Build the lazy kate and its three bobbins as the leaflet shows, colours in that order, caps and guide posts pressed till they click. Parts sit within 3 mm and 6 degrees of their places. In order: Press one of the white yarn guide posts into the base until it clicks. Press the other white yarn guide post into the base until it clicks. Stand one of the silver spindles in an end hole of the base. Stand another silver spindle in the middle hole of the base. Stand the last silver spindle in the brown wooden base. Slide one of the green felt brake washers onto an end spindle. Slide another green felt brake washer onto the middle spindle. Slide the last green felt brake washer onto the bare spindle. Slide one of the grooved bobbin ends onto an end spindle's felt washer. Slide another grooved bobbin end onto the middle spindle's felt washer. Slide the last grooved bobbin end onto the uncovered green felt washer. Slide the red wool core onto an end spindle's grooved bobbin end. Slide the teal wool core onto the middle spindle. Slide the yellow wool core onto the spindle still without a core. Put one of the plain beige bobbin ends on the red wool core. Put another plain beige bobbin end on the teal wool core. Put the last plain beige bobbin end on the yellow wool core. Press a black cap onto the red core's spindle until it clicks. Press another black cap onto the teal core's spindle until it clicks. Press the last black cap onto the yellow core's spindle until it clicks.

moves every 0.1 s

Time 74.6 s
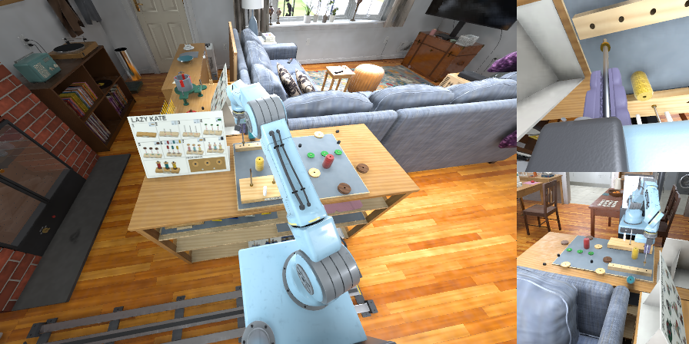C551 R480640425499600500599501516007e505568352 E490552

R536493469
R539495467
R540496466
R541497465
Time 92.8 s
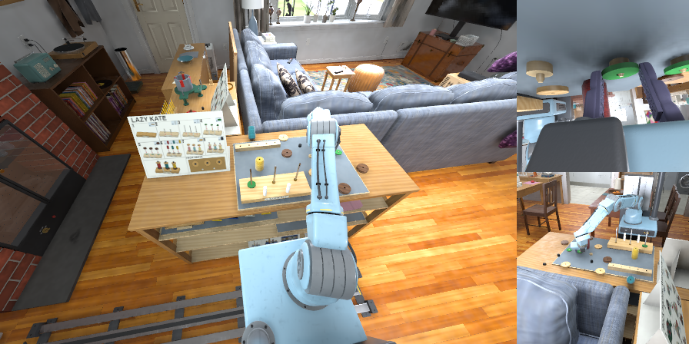C551 R588672416526585454588500548038e555596368 E490552

R500489499
R496482497
R491477495500501500500
R479475489500502500500
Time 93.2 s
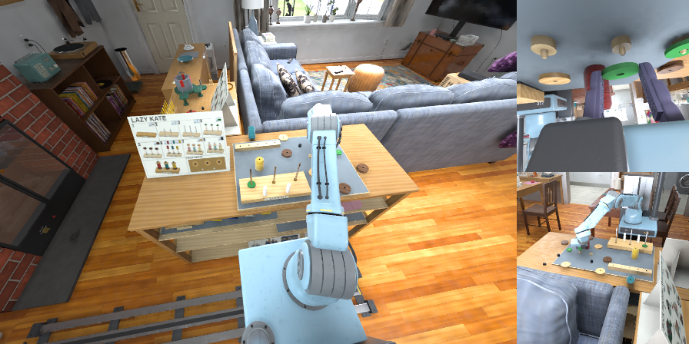C551 R586665415525585454588500547038e554589367 E490552

R469476482500504500500
R461475478500505500500
R458475476500506500500
R457476475499507500500
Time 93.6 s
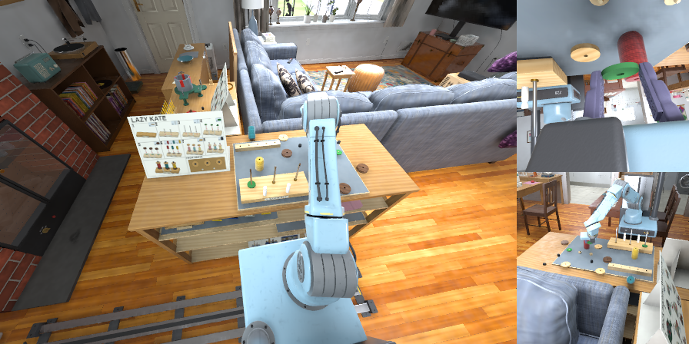C551 R571654406522585452591499541038e544571361 E490552

R458477475499507500500
R457478476500506501500
R456478475500506501500
R456479475499507500500
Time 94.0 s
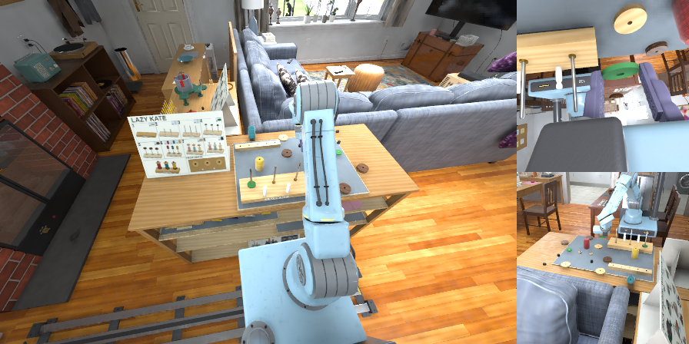C551 R552645395517585451595500532038e535557352 E490552

R457480476499507500500
R456481476500507500500
R456481475500507500500
R455483475499506500500
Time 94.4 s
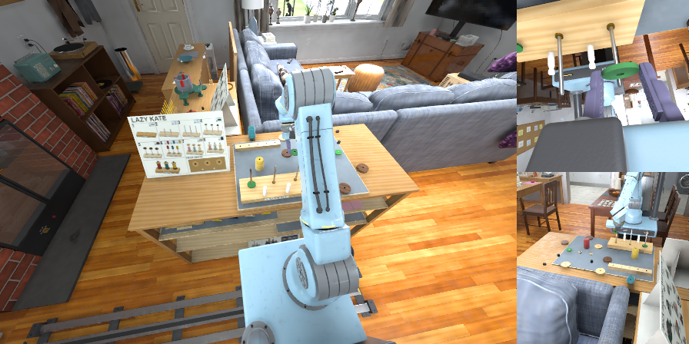C551 R534636385512585449597499522038e527547343 E490552

R455484475499506500500
R460488478500505500500
R467492481500503500500
R476496486500502501500
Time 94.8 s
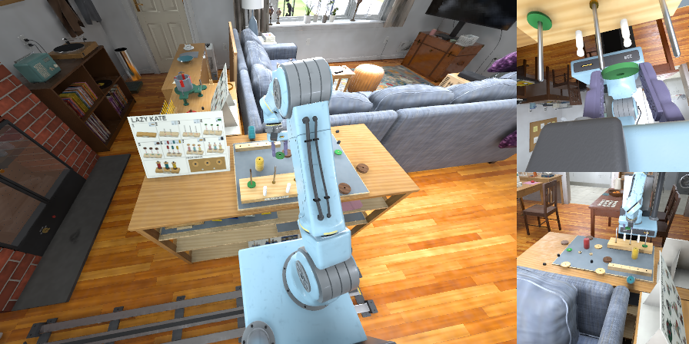C551 R516631375509585448599499515038e521541335 E490552

R485499492
R494500497
R498500499
hold
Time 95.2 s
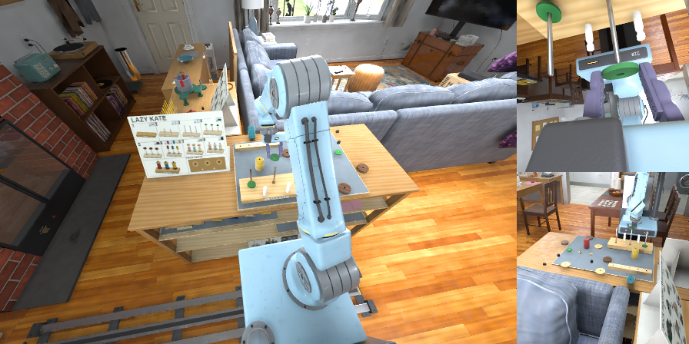C551 R512631372508585448599500515038e520540333 E490552

hold
R501501496
R501502490499500499500
R502505485499499498500
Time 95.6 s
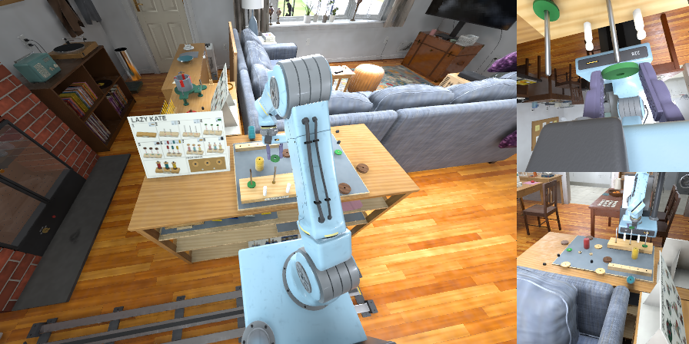C551 R512631370508585447599500515038e520539333 E490552

R503508483500499498500
R502509488500500498500
R501509495
R500510499
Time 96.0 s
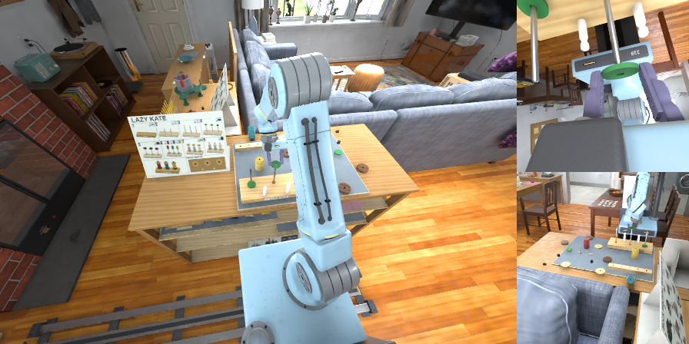C551 R513635365511584447599497515038e519538331 E490552

R500510500
R500515500
R500523500
R500530500
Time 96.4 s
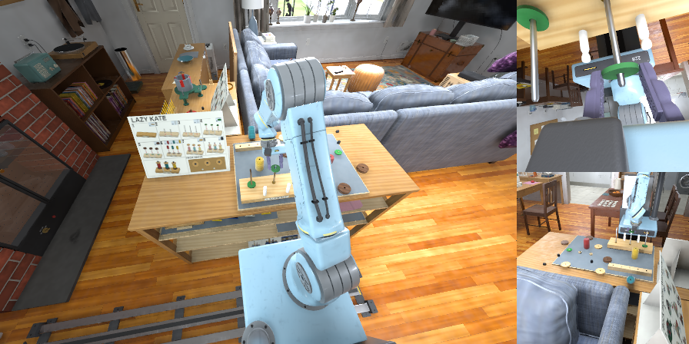C551 R513642365511584447599497515038e518541335 E490552

R500535500
R500536500e491520517
R500535500e491521516
R500530500e493518514
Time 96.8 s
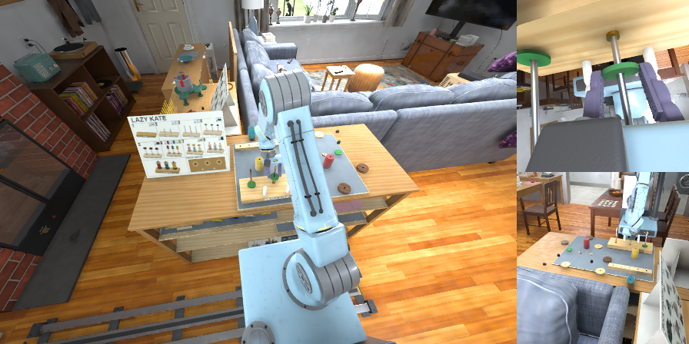C551 R513657365511584447599497515038e514550342 E490552

R500523500
R500515501
R500510501
hold
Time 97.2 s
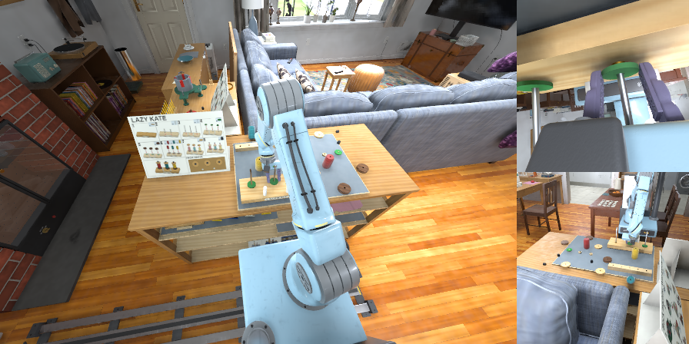C551 R513665365511584447599497515038e513555346 E490552

hold
R500500500
hold
hold
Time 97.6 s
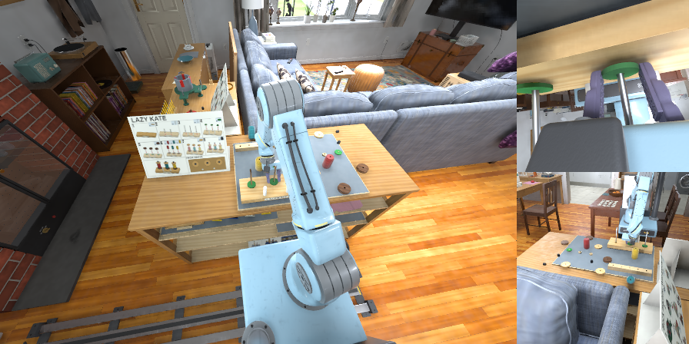C551 R513665365511584447599497515038e513555346 E490552

R500500500500500500515
R500500500500500500512
hold
hold
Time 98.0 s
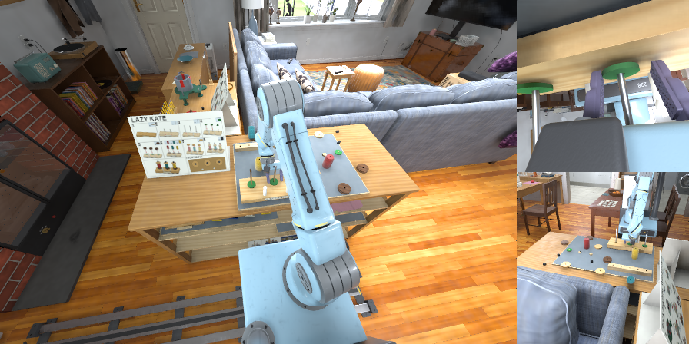C551 R513665365511584447599497515050e513555346 E490552

R500499500
R498496502
R498492504
R500486508500499500500
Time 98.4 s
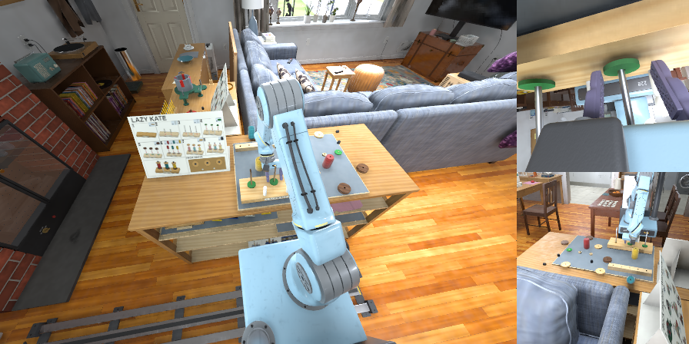C551 R513663366511584447599497515050e513554345 E490552

R505480511500499500505
R517478517500497500500
R529479521500494500500
R538482524500492501500
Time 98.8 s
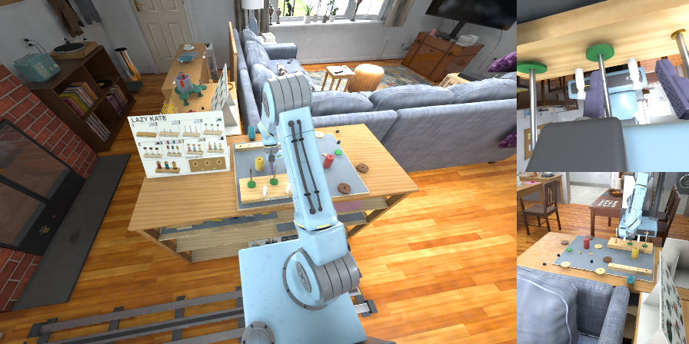C551 R520654373513584448598497520055e518551344 E490552

R542486524500491501500
R545491524500490500500
R546494524500490500500
R546496523500490500500
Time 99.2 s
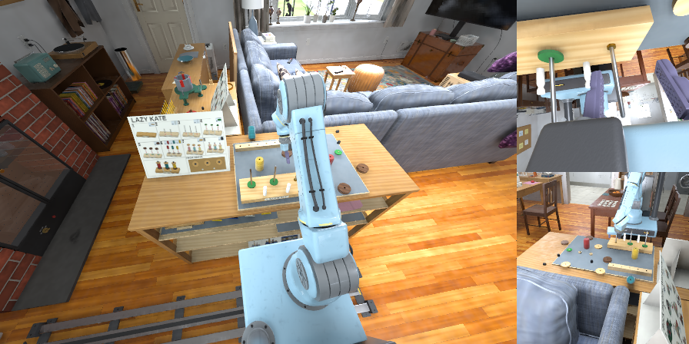C551 R539650384520585450594498534055e527553348 E490552

R547498523500490500500
R547499523500490500500
R547500523500490500500
R547502522500490500500
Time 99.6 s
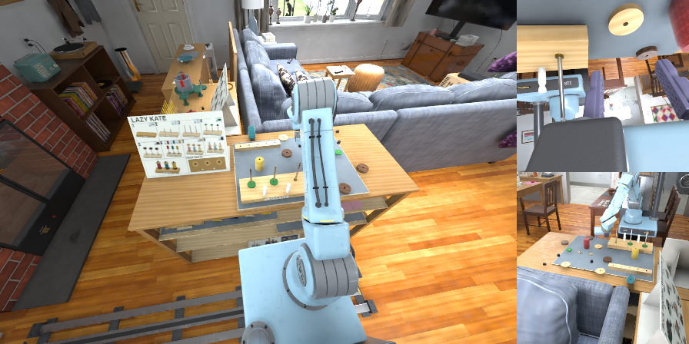C551 R559649394527585454588499548055e536557353 E490552

R547504522500489500500
R546505522500489500500
R546506523500490500500
R547508523500490501500
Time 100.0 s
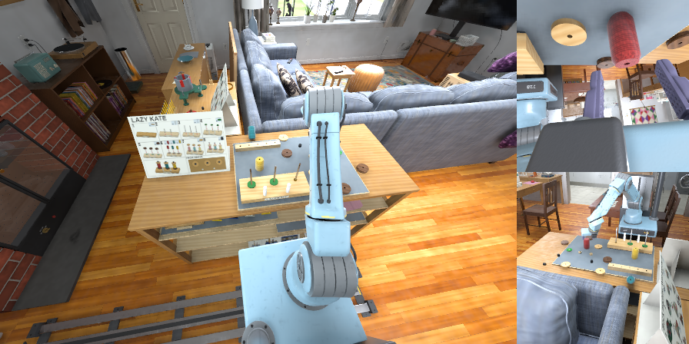C551 R580651404533584458579499561055e545565358 E490552

R546511522500490501500
R544513521501490500500
R543515521501491500500
R538517519500493500500
